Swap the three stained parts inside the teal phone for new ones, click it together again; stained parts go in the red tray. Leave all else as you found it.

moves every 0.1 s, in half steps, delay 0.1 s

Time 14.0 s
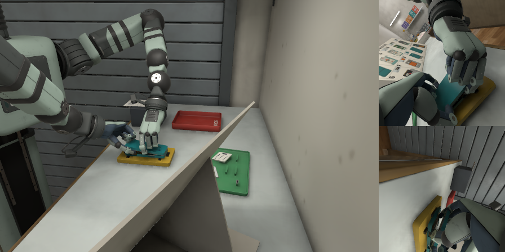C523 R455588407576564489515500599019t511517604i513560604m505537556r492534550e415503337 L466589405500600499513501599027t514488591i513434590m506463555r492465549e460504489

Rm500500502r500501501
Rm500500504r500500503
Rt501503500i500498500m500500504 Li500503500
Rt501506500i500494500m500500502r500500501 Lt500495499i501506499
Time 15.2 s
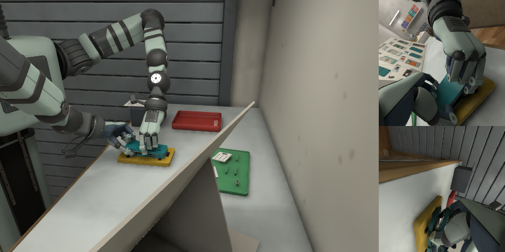C523 R455588407576564489515500599023t512514604i512562605m505537555r492535549e415503337 L466589405500600500513500599026t514487591i513434591m506463556r492464549e460504489

Rm500500502 Lt500493499i501507499
Rt501504500 Lt499496499i500504500m499500500r500500501
Rr500500501 Lm500501502r500501502
hold
Rt500503500i501498500m500500501r500499501 Lm500500503r500501502
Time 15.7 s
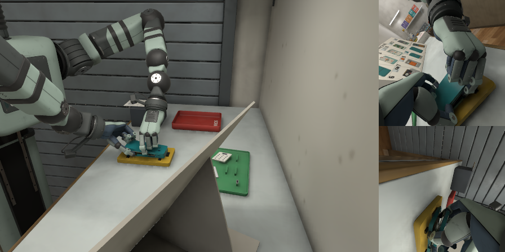C523 R455588407576564489515500599023t512514605i512562605m505537557r492535550e415503337 L466589405500600500513500599026t514487591i513434591m505463555r492465550e460504489

Rt500502500i501499500r500499501
Rm500500502r500499502
Rm500500502
Rt500504499i500497499
Rt500507499i500495499m500500499r500500499
Rt500504500i500497500m500500499r500500499 L498500500
R498498500t500499500i500500501r500500499 L498498500
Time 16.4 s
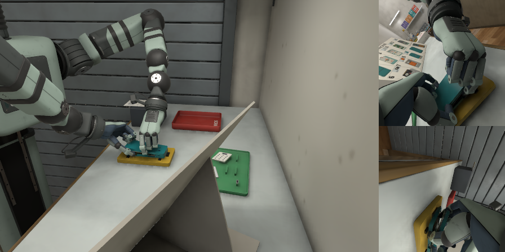C523 R455588407576564489515500599023t512514604i512562605m505537558r492534552e415503337 L466589405500600500513500599026t513487591i513434591m505463558r492465551e460504489

R498496500i500501500r500500501 L498496500
Rt500498500i500501500r500500501
R498496498i501501500
R498496498t500498500i501502500 Lt500495499i501506499
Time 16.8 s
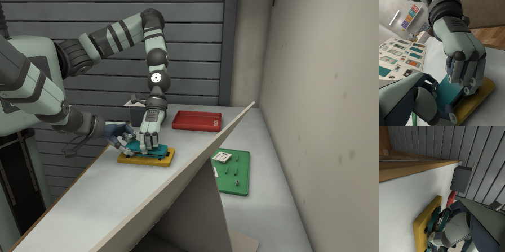C523 R455588407576565489515500599026t512512604i512564605m505537558r492534552e415503337 L466588406499600500513500599026t513487591i513434591m505463558r492465551e460504489

Rt500495500i500506500m500500501
Rt500492500i500511500m500500502r500500501 Lt500494499i501507498m500500499r500500499
Rt500490500i500514499m500500503r500500502 Lt500493499i501508498m500500498
Rt500489500i500512500m500500503r500500503
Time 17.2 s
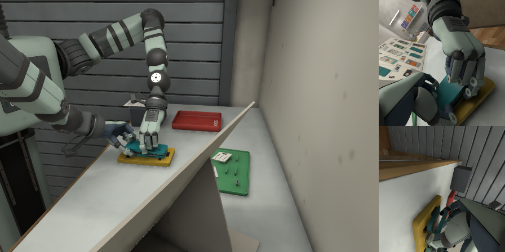C523 R455587407576564489515500599035t512507605i513572606m505537559r492534553e415503337 L466588406500600500513500599026t513487591i513434591m505463557r492465551e460504489

Rt500490500i500509500
Rt501494500i500504500 Lt501496499i501504499
Rt500498500m500500501
Lm500500502r500500501
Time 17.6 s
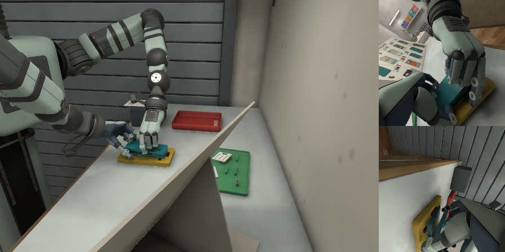C523 R455587407576564489515500599051t512496605i513582605m505537562r492534555e415503337 L466588406500600500513500599026t513487591i513434591m505463556r492466550e460504489

hold
hold
R488486501t500503500i500496500
R476474501t500506500i500492500
R458480501t500509500i500490500e491484495
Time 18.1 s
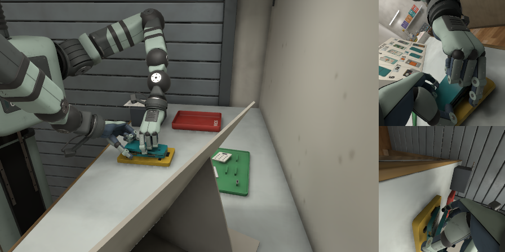C523 R455587407576565489515500599050t512497605i513582605m505537562r492534555e414502337 L466588406500600500513500599026t513487591i514434591m505463558r492465551e460504489

R443494498t500511500i500489500
R447502498t500510500i500489500 L496494498
R463504496t500510500i500495500 L494490499
R480502498t500508500i500495500
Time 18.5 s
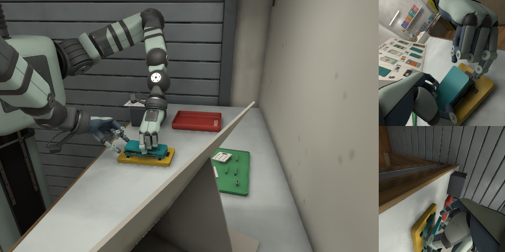C523 R446584407576564489515500599035t512506605i513570605m505537562r492534555e413500337 L466588406500600500513500599026t513487591i514434591m505463558r492465551e460504489

Rt500502500i500494500
Rt502515497i502480496m500500498r500500498
Rt501499500i500499500m500500501r500499500 L498496500
Rt500504500i500499500m500500501
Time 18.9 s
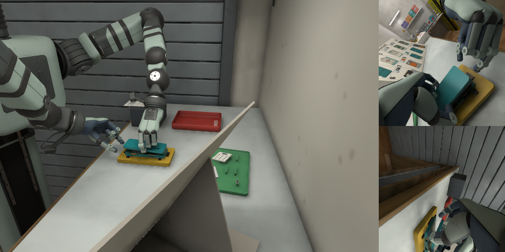C523 R443585406576564489515500599020t513516605i513559605m505537562r492534555e414501336 L466587406500600500513500599026t513487591i514434591m505463558r492465551e460503489

Rt499495501i499510502m500500501r500500501
hold
hold
L498488496
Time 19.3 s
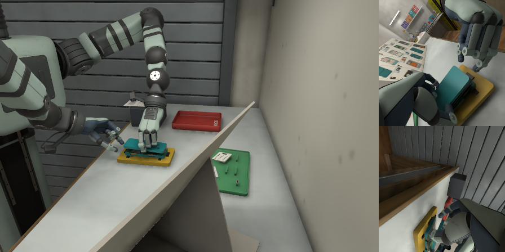C523 R443585406576564489515500599019t513517605i513561605m505537563r492533555e414501336 L466587406500600500513500599026t513487591i514434591m505463558r492465551e460503490

L497478490500502498500
L498476478500516498500
L498482466500534498500
L499490454500554498500
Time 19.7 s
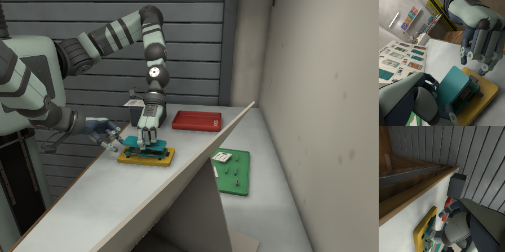C523 R443585407576564489515500599021t512516605i513563606m505537562r492534555e414501336 L466584404500600500518500598026t513487591i514434591m505463558r492465551e460501488

L498494446500568498500e521498413
L493496440500576496500e517500398
L485498437500576496500
L471498437498576496500
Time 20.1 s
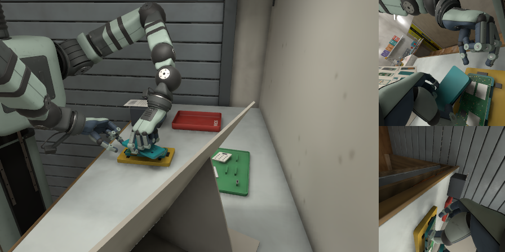C523 R443585406576565489515500599021t512516605i513563606m505537562r492534555e414500337 L466582393502600499560500580026t513487591i514434591m505463558r492465551e463500471

L457498438498576496500
L443500442498576496500
L436502445498576498500
L436510451498576498500
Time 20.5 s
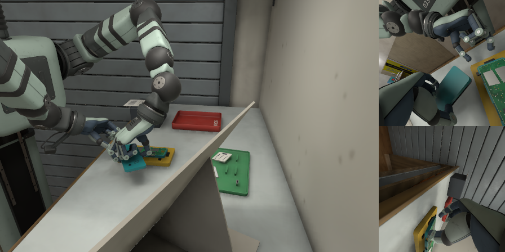C523 R443585406576565489515500599021t512516605i513563606m505537562r492534555e414500337 L458582380503600496593499536026t513487591i514434591m505463558r492465551e461498447

L445520460496570498500
L459538470498546498500
L470550481500518500500
L483544490500504500500
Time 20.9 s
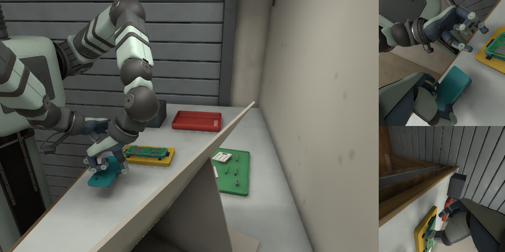C523 R443585406576564489515500599021t512516605i513563606m505537562r492534555e414500337 L447587370501600493599498490026t514487591i514434591m505463558r492465551e453500427

L496532498
L498516502
L498504502
hold
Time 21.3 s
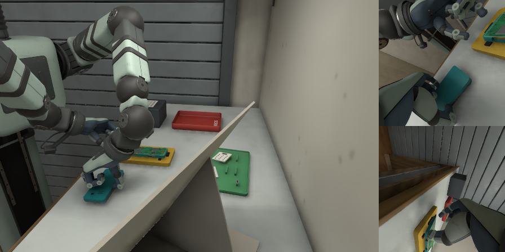C523 R443585406576564489515500599021t512516605i513563606m505537562r492534555e413500337 L445594369501600493599499488026t514487591i514434591m505463558r492465551e453504423

hold
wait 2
L500498504
hold
hold
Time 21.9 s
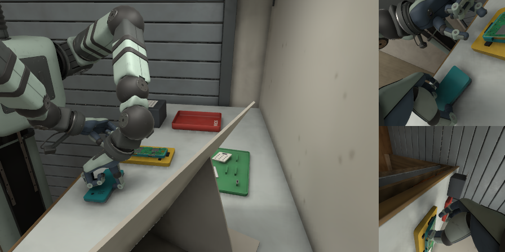C523 R443585406576564489515500599021t512516605i513563606m505537562r492534555e413500337 L445594369501600493599498488026t514487591i514434591m505463558r492465551e453504423

hold
L498502500
L498508500
L498510502
L498506502t501497499i500503499
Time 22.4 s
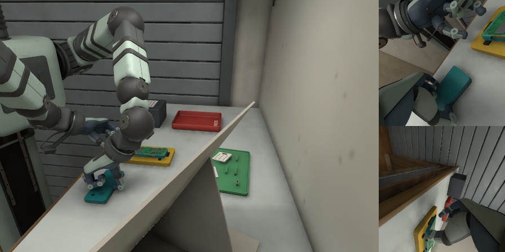C523 R443585406576564489515500599021t512516605i513563606m505537562r492534555e413500337 L445595369501600493599498488026t514487591i514434591m505463558r492465551e453505423

L498502502t500499500i500501501
L498498502t499500500i500500501
L498496502t499501500i500499501
L496494502t498501500i500499500
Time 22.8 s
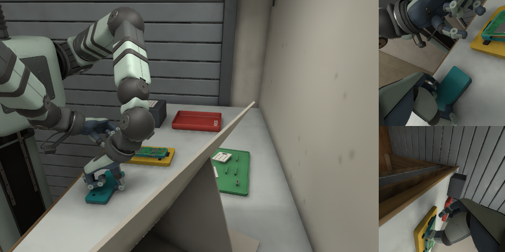C523 R443585406576564489515500599021t512516605i513563606m505537562r492534555e414500337 L445595369501600493599499488027t514488591i513433591m505463558r492465551e453505423

Lt500501500i500499500
L498496500t500503501i500498501
Lt500508505i500494505m500500501r500500501
Lt500508505i500493506m500500503r500501503
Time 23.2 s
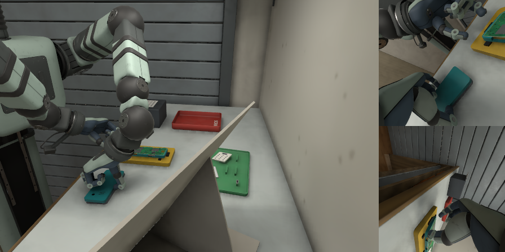C523 R443585406576564489515500599021t512516605i513563606m505537562r492534555e413500337 L445595369501600493599498488031t513490592i513430592m505463558r492465551e453504423

L498498502t499508504i499495504
Lt499504502i499496503m500500503r500500503
Lt500500501i499495502r500500502
Lt500498500
Rt500499500 Lt501496498i500498499
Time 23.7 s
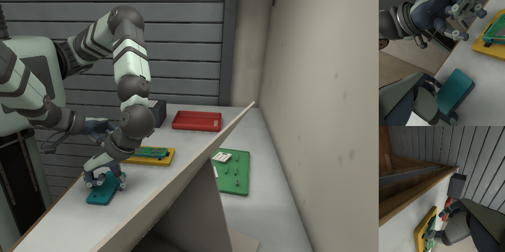C523 R443585406576564489515500599021t512516605i513563606m505537562r492534555e414500337 L445594369500600493599499488040t512498597i513428597m505463561r492466554e453504423

R504500504t500496500i500504500 L496502500t500495499i500499500
R509500505t500492500i500507500 L498498502t501489500i501508499m500501499r500500499
Rt500490500i500510500 L498498504504500500500t501482498i502517496m500500497r500500497
Rt500490500i500509500 L501500506508500501500t501479496i502521494
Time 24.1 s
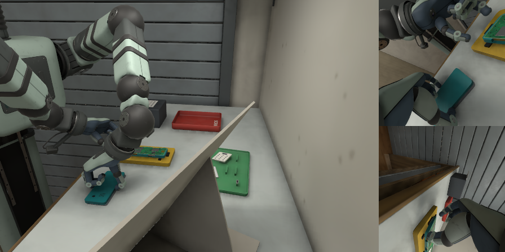C523 R444585407576565489515500599026t512513605i513566606m505537562r492534555e414500337 L445594369500600494599499488034t513493596i513429597m505463562r492466555e453504423

L500502504510500501500i502517495m500500497
R500498502 L500504504508498499500t502484497i502515496m500500497r500500498
R506500503 Lt502487498i502513496r500500498
R515500504 L500506504502500502500t502488498i501512497m500500497r500500498
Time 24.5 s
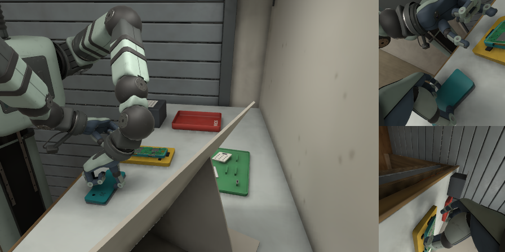C523 R444585407576564489515500599040t512503605i513575606m505537562r492534555e414500338 L445593370500600499599500488028t512488595i513433595m505463558r492466552e452505421

R523502504 Lt502489498i501511497r500500498
R530504501 Lt502490499i501509498m500500498r500500498
R536504498 Lt502491499m500500498r500499498
R536504498 L500504504t502492499i501508498r500499498
